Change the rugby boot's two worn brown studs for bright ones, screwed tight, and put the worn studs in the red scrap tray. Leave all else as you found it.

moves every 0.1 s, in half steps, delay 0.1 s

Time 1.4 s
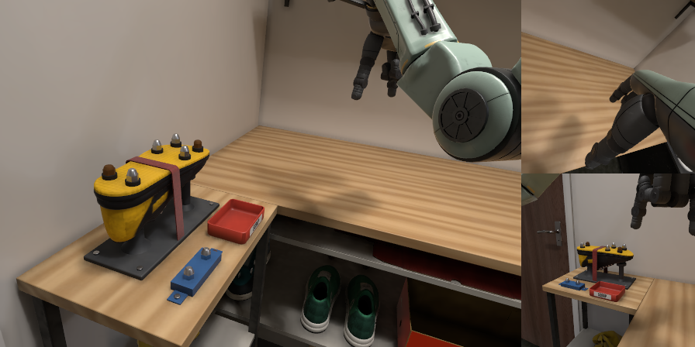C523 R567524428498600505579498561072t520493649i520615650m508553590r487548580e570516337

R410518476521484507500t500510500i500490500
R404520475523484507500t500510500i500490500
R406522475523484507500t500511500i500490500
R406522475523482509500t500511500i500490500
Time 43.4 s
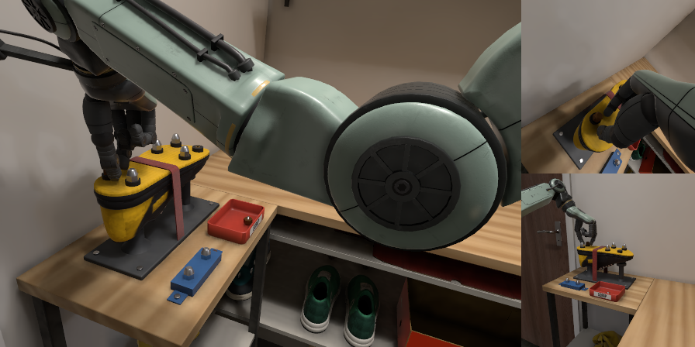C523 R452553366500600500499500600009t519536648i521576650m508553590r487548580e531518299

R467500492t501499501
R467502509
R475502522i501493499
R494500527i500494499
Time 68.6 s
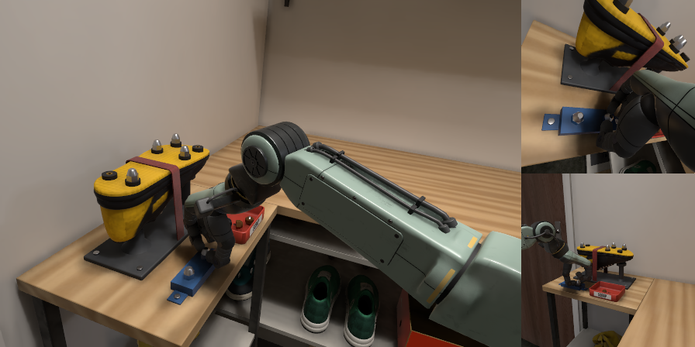C523 R488592365500600500436500577005t522538629i524573631m508552590r487548580e574543287

Rt500502500i501494500
Rt500499499i500498499r500500499
Rt501503497i501497497m500500497r500500497
R500498500t501507495i501494495m500499496r500500496
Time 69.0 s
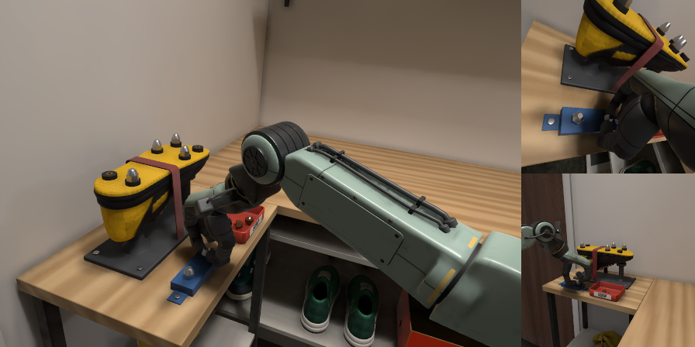C523 R488592365500600500436500577004t522537629i524569631m508552590r487548579e574543287

R500494500t501508496i501494496r500500496
R498488500t500509497i501491496m500500496r500500496
R498482500m500500496r500500497
R500476498m500500496r500500497
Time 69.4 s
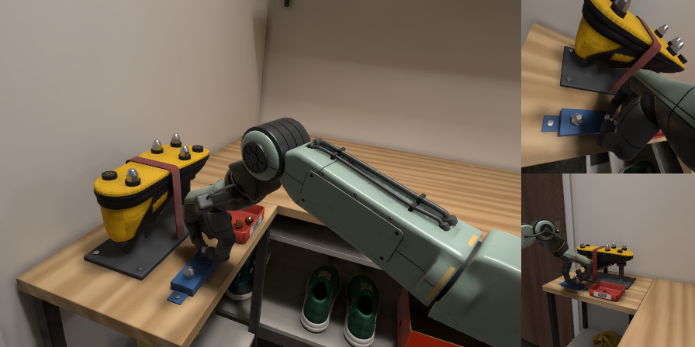C523 R488590365500600500436500577003t522539628i524569631m508552584r487548574e574543287

R502472498m500500496r500501497
R500482500
Rm500500496r500501497
R500500500
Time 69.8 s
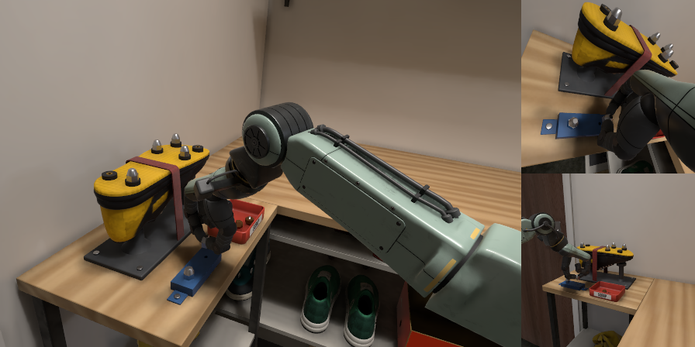C523 R488586365500600500436500577002t522539628i524569631m508552579r487549571e573543287

hold
R500498500m500502499r500501498
R500482500
R500462500
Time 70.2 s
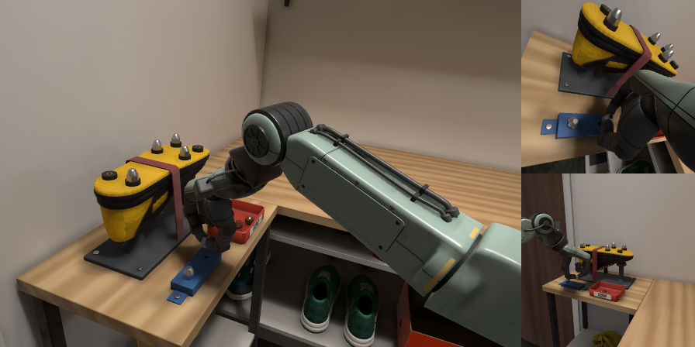C523 R488585365500600500436500577003t522539628i524569631m508553577r487550568e573543287

R502440500
R502422500502502502500
R506410497510504511500
R509406495517506522500
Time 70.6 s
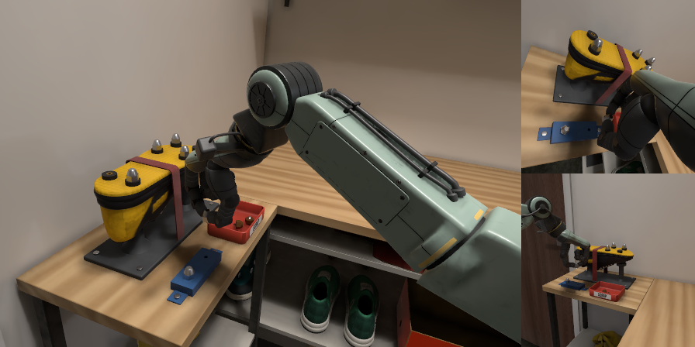C523 R488570365498600502437497578003t522539628i524569631m508554576r487551567e572542288

R509404493522508525500
R505406493521508523500
R483414496517508520500
R456428502510510515500
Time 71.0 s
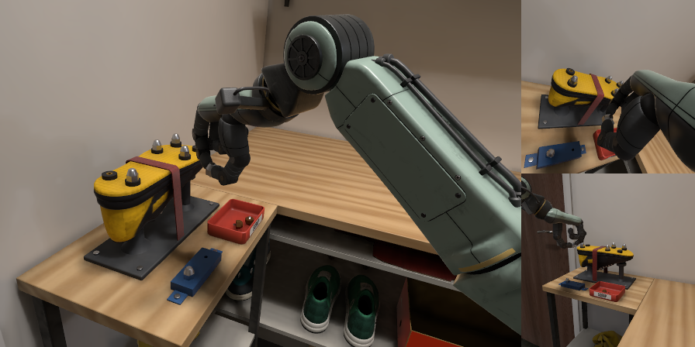C523 R488549364480596518445474579003t522539628i524569631m508554576r487551567e577544283

R428456508498510502500
R411482512486508490500
R403496513482508484500
R403502511482508484500
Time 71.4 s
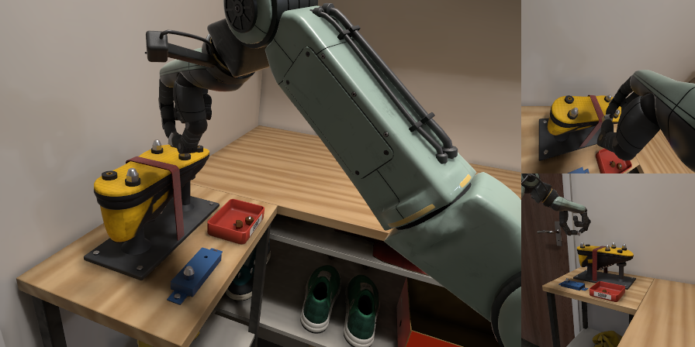C523 R472541366483597515450478584003t522539628i524569631m508554576r487551567e563539290

R411506510482506486500
R421510511482506486500
R435524509486506490500
R454544506
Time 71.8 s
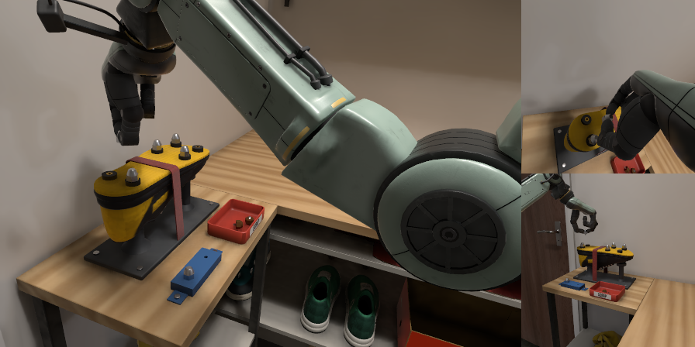C523 R455543367494600503453494588003t522539628i524569631m508554576r487551567e542526300

R474554504500500500500t502508497i502491495m500500499r500501500
R492544501
R502528500
R502514500
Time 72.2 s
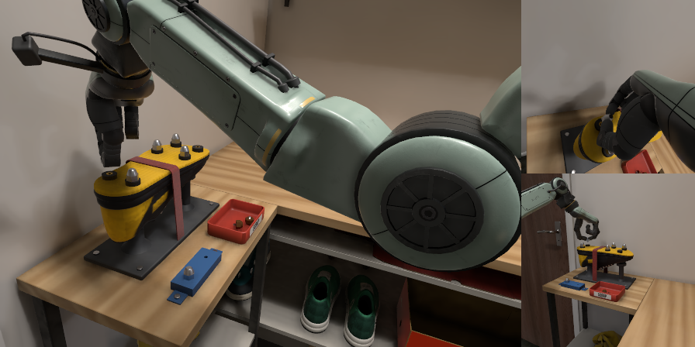C523 R448553368496600501454497589003t523539628i525569631m508554576r487552567e538523301

hold
hold
hold
R502502500
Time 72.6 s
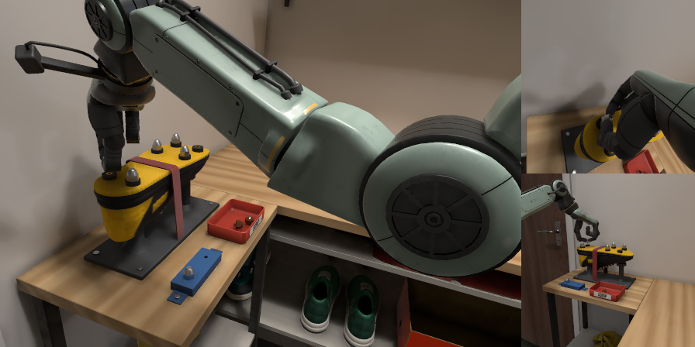C523 R448554368496600501454497589003t523539628i525569631m508554576r487552567e539524301

R502504500502500498500
R502504500
R500504500
R500506500
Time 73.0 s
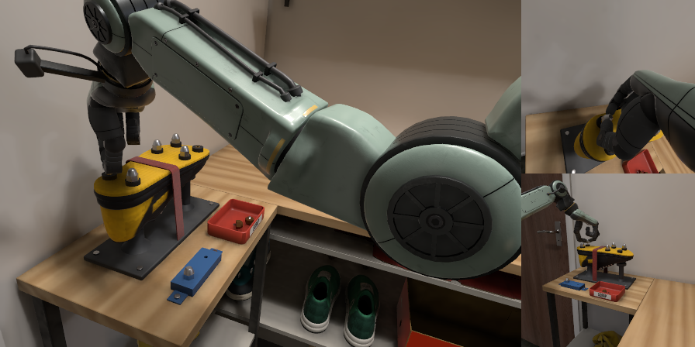C523 R448555368497600502454497589003t523539628i525569631m508554576r487552567e539524301

R500506500
R502504500
R500504500
hold
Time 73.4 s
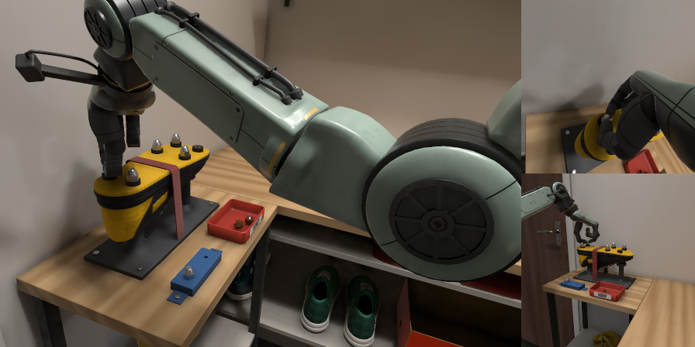C523 R448556368497600502454497589003t523538629i525569631m508554576r487552567e539524300

hold
R502504500500514500500
R502504500500528500500
R502504500500532498500
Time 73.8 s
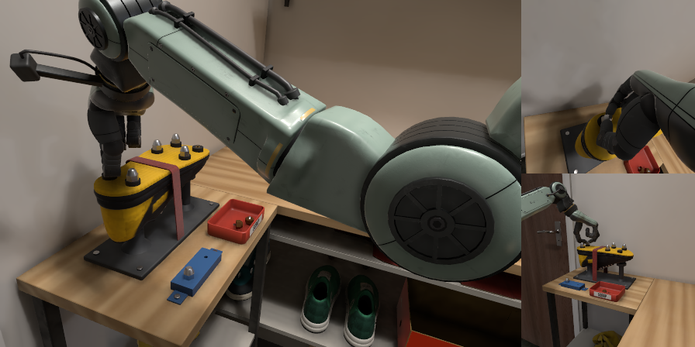C523 R448556368496600502461496592003t523538628i525569631m508554576r487552567e539524300

R502504500500534498500
R502504500500534500500
R502504500500530500500
R502504500500518500500
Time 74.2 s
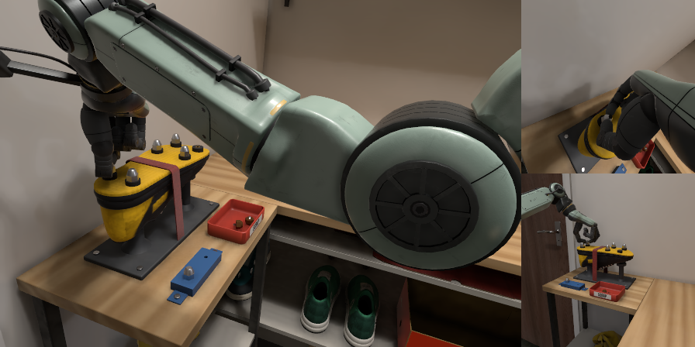C523 R449556368497600503485497599003t523538628i525569631m508554576r487552567e534521299

hold
R500504500500502498500
hold
hold
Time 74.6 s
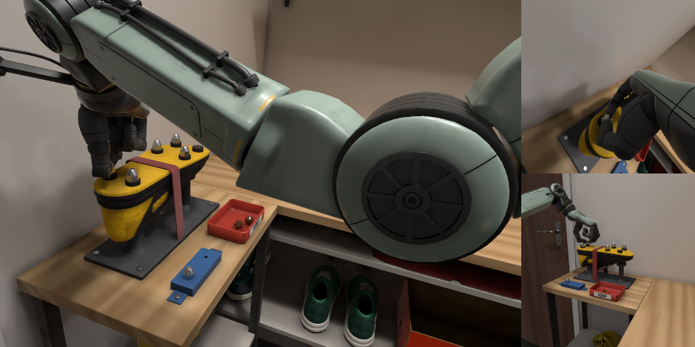C523 R449556368498600503491497599003t523538628i525569631m508554576r487552567e532520299

R500500500
hold
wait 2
R500502500t501507498i501493496
R500504500500498500500t500503499i500497498
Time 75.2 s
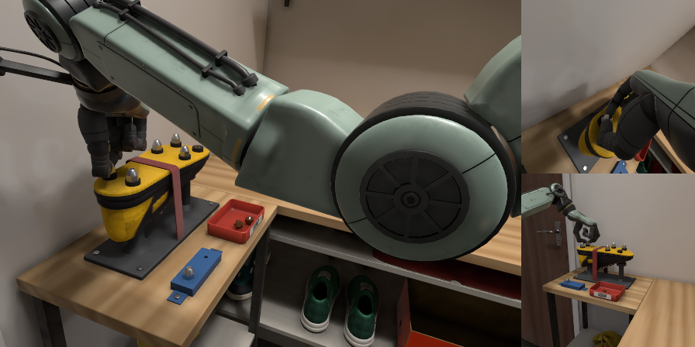C523 R449556368498600503490497599003t523538629i525569631m508554576r487552567e532520299

Rt500499500i500501500
R502500500498498500500
R502484502498500500500t500499500i500501500
R502464500500502500500t500498500i500501500
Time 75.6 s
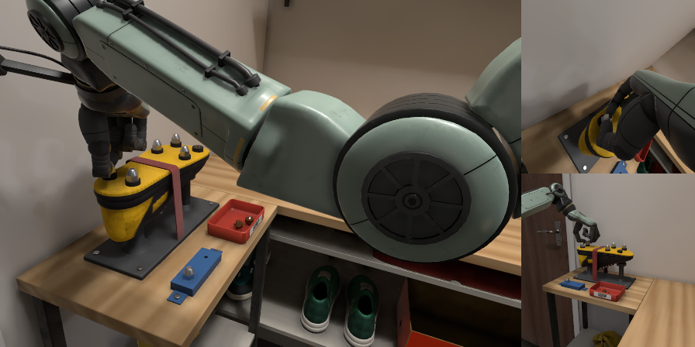C523 R449556368498600502489497599005t523538629i525570631m508554576r487552567e533520299

R515442492t500497500i500504500m500499503r500499502
R532436483502500502500t500495500i499508500m500499507r500499506
R545456478507492505500i499508500m500500507r500499506
R555480474512486511500t499498500i499505500m500500507r500499507
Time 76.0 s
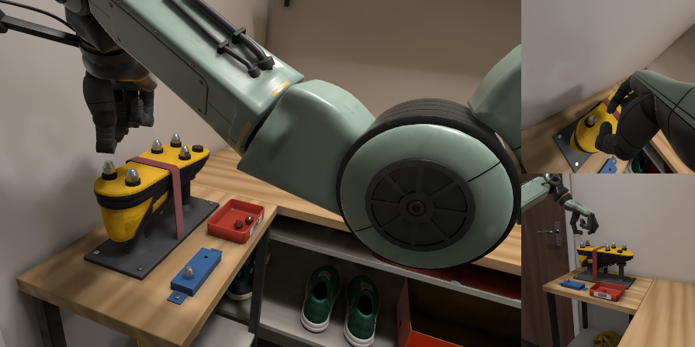C523 R453543366496600504489495599011t523533628i524576631m508553581r487550571e533521299

R559492474514484512500t499501500m499500507r500499506
R566496469514482512500r500498505
R578498463514482514500m500500503r500499503
R580506463514482514500
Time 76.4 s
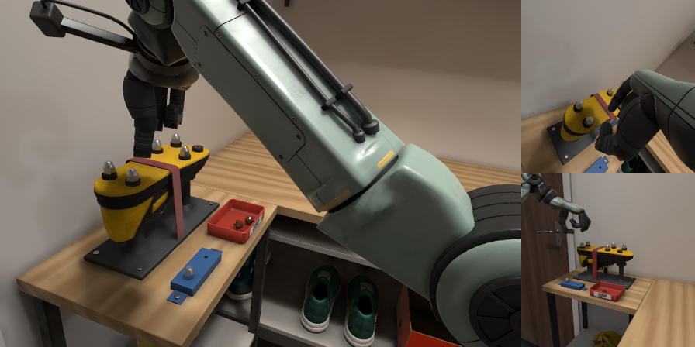C523 R467542359485598514477483596013t522534628i523579631m508553588r487549579e550534291

R574520466514480512500m500500501
R566532469514478510500
R547554477504476499500
R527580488492476483500
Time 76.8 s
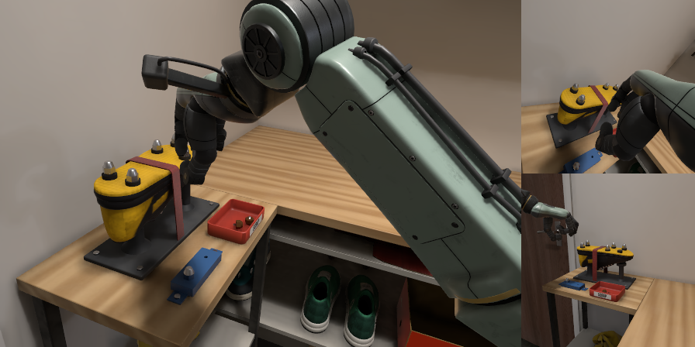C523 R481545353474595520466472590013t522534628i523579631m508553589r487549579e574544279

R506598499486476474500
R493600505484478474500
R491600505484478474500
R492598503484476474500
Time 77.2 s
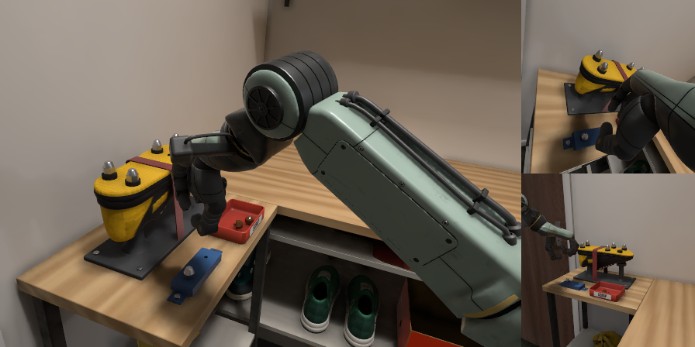C523 R484568352490599506445489583013t522534628i523579631m508553589r487549579e577545279

R494590503490484483500
R496582503497494494500
R500562500
R502540498
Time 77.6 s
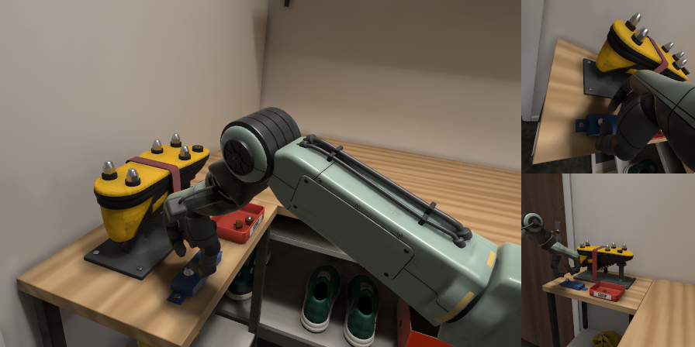C523 R483586352501600499436501577013t522534628i523579631m508553589r487549580e574544282

R500520500
R500508500
hold
hold
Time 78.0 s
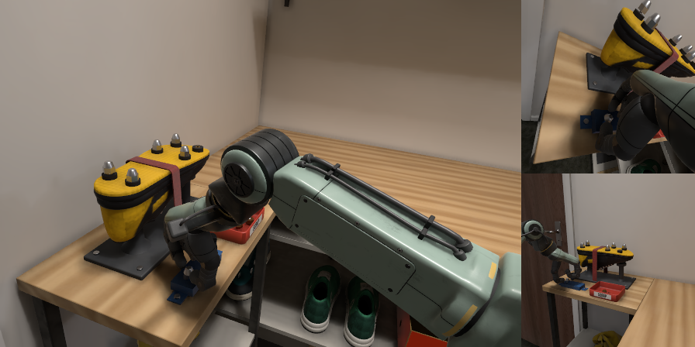C523 R483592352500600500436500577013t522534628i523579631m508553589r487549580e575544282

R500500500i500499500
R500502500t500504500i500495500
R500502500500498500500
Rt500504500i501495500
Ri501495500
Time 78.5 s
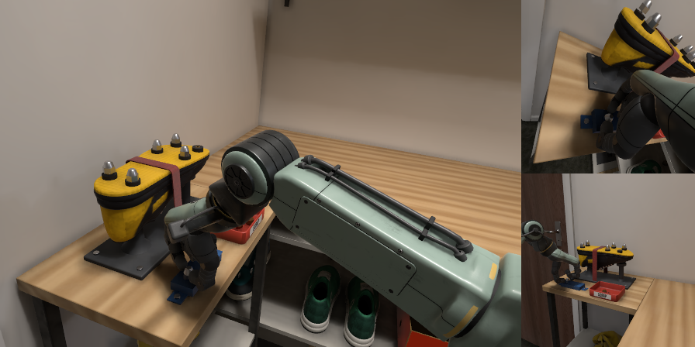C523 R483592352500600500435500576007t522537628i524575631m508553589r487549580e575544281

R500500500i501495500
Rt500502500i500495500
Rt500499500i500499499
R500498500t500501499i500497498m500500499r500500499
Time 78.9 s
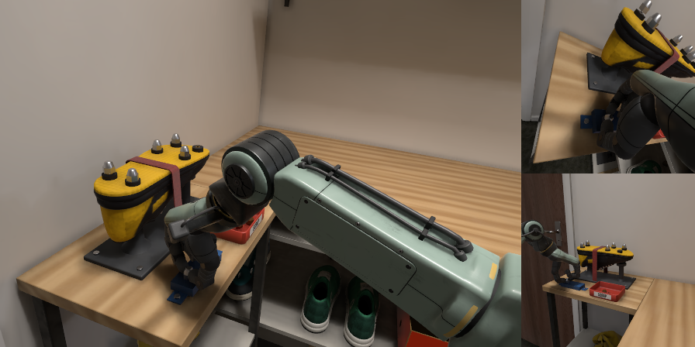C523 R483592352500600500435500576003t522539629i524570631m508553589r487549580e575544281

R500496500t501505497i501494496m500500496r500500497
R500490500t501508496i501492496r500500496
R500482500m500500496
R500474500t501509497i502491497m500500496r500500497
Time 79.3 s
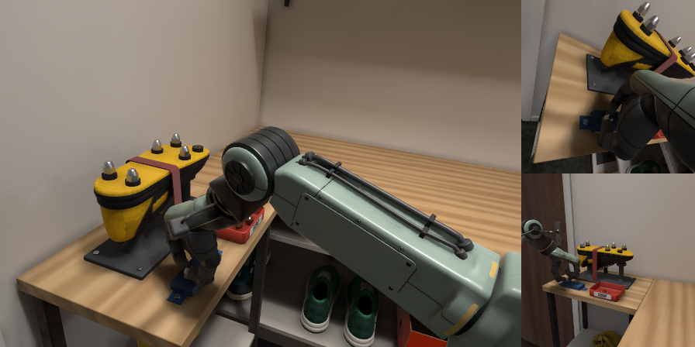C523 R483590352500600500435500576003t522539628i524569630m508553586r487549576e575544282

R500472500m500500496r500500497
R498482500m500500496r500500497
R500494500t501509496i501492495m500500496r500501497
hold
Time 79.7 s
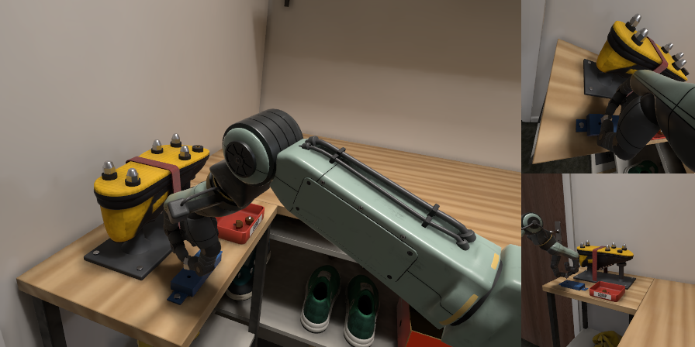C523 R483586352500600500435500576003t522539629i525569631m508553580r487549572e575544282

R500500500m500500497r500501497
R500496500
R500480500m500501498r500501497
R500460500
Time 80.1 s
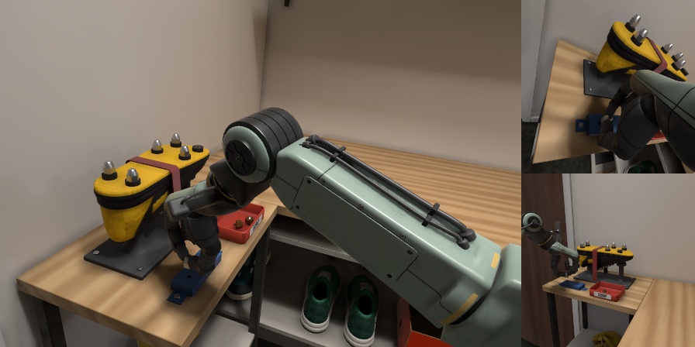C523 R483585352500600500435500576003t522539629i525569631m508553577r487550569e575544282

R500436500
R502418500500502502500
R508408497510502513500
R511402494519502524500
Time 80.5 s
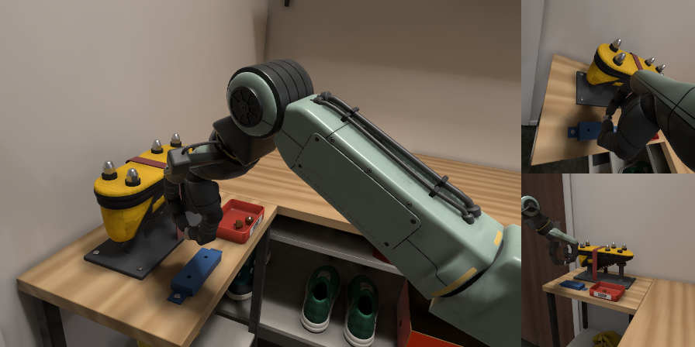C523 R483569352497600502436497577003t522539629i525569631m508554576r487551568e573543283

R513400494520502528500
R510402503520502528500
R504418530515502520500
R496436559508502511500
